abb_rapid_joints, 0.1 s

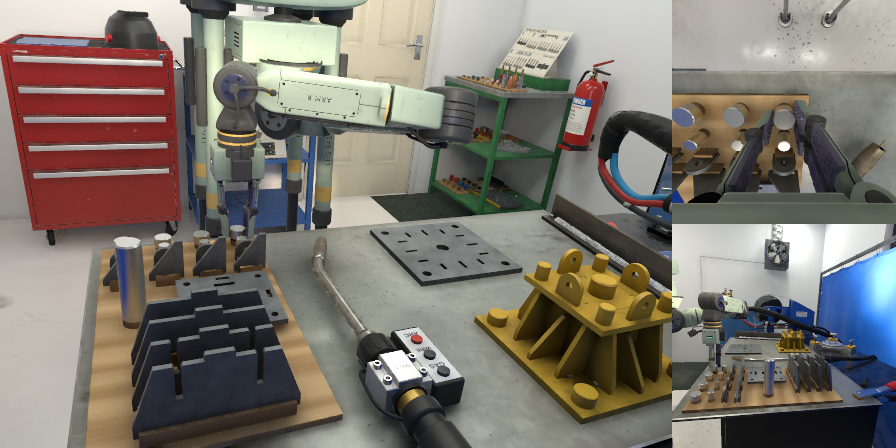R joints -39 97 73 144 72 94 73, 452 -156 54, 0 0 -100, 1 100 0, 26. Torso joints 592. Base. Camera 1265 -314 432, -84 36 -40, 36 93 8
MoveAbsJ [-39.0,97.0,73.1,144.3,72.3,93.8,73.4], vmax, fine, tool0;
g_MoveTo 26.3;
Set_torso [592.4];
Set_base [0.0,0.0,0.0];

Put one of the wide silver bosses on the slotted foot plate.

MoveAbsJ [-39.5,98.5,68.2,143.0,67.5,95.8,74.2], vmax, fine, tool0;
g_MoveTo 0.1;
Set_base [0.1,0.0,0.0];
